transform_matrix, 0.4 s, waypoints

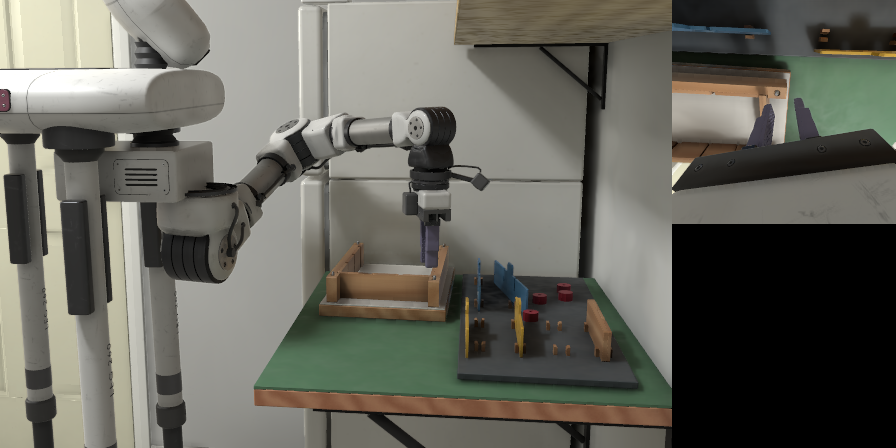R 621 76 993, 0 0 -100, 24 -97 0, 29. Base. Camera 654 -1289 1303, -14 97 -18, 99 14 -1
matrix: 0.971 0.238 -0.003 0.621 0.238 -0.971 0.002 0.076 -0.002 -0.003 -1.000 0.993; gripper: 0.029
base: 0.000 0.000 0.000

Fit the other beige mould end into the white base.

matrix: 0.721 0.693 0.003 0.716 0.693 -0.721 0.004 0.031 0.005 0.000 -1.000 0.988
